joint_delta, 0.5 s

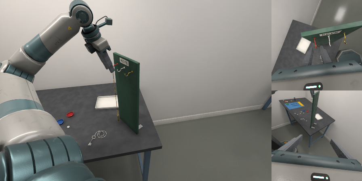R joints 80 28 -44 86 -71 89 -39, 640 -37 1311, -8 77 -63, 99 16 7, 128. L joints -31 88 68 116 -88 105 18, 444 577 1272, 37 6 -93, -7 -99 -9, 32. Torso joints 798. Camera 118 65 1541, 58 58 -57, 71 -71 0

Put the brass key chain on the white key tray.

R500500500500500500500500 L491513483488492472498500
